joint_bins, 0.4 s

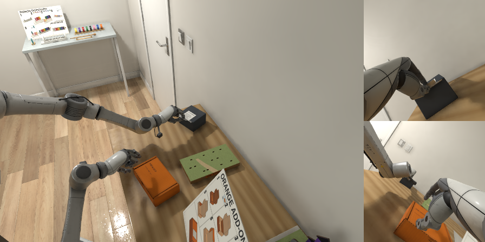R joints 18 13 -62 107 -39 -64 64, 548 67 119, 53 14 -84, 81 22 55, 38, tips 12 13 134, 16 88 135, 6 47 80, -11 44 71. L joints 49 31 -73 44 -48 -41 134, 885 275 89, 72 14 -68, -67 -13 -73, 0, tips 18 -45 133, 18 -57 135, 7 -48 72, -11 -44 64. Torso joints 851. Base. Camera 497 -608 908, 30 69 -66, 90 -43 -4

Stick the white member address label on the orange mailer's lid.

128 128 128 127 128 128 128 93 128 128 128 128 128 128 128 128 128 128 128 128 124 147 140 180 154 111 85 0 128 128 128 128 128 128 128 127 125 128 127 125 128 128 128 128
